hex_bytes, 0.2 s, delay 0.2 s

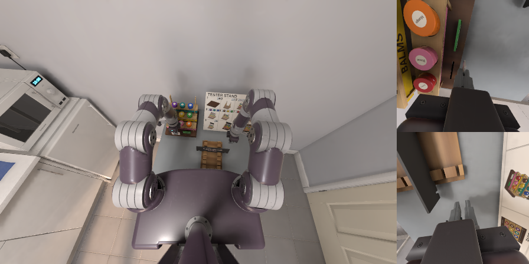R 232 851 415, 0 100 1, 10 -1 99, 13. L -167 846 483, 0 100 -1, -6 -1 -100, 3. Base. Head 0 60. Camera 921, 0 87 50, 100 0 0

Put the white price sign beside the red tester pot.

800800800800800800DCE7E37DB83E7E880B817FFF800800800800800
